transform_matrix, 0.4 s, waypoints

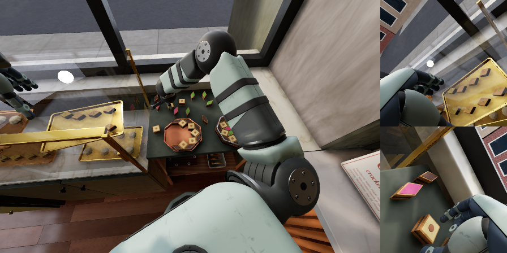R 603 -187 42, 0 -11 -99, 97 -23 2, 29, tips 12 11 104, 12 68 106, 5 37 62, -8 34 55. L 472 167 392, 0 0 -100, -100 0 0, 81, tips 13 10 103, 18 -89 104, 3 -89 105, -11 -90 102. Base. Head -30 58. Camera 115 -34 615, 46 -26 -85, -50 -87 0
right matrix: 0.229 0.973 -0.004 0.603 0.968 -0.228 -0.106 -0.187 -0.104 0.021 -0.994 0.042; gripper: 0.029; thumb: 0.012 0.011 0.104; index: 0.012 0.068 0.106; middle: 0.005 0.037 0.062; ring: -0.008 0.034 0.055
left matrix: 0.000 -1.000 -0.002 0.472 -1.000 0.000 0.001 0.167 -0.001 0.002 -1.000 0.392; gripper: 0.081; thumb: 0.013 0.010 0.103; index: 0.018 -0.089 0.104; middle: 0.003 -0.089 0.105; ring: -0.011 -0.090 0.102
base: 0.000 0.000 0.000
head: -0.522 1.014

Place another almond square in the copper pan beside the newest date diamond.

right matrix: 0.168 0.986 0.014 0.615 0.986 -0.168 -0.011 -0.189 -0.008 0.015 -1.000 0.037; middle: 0.005 0.037 0.061
left matrix: 0.000 -1.000 -0.002 0.471 -1.000 0.000 0.001 0.166 -0.001 0.002 -1.000 0.393
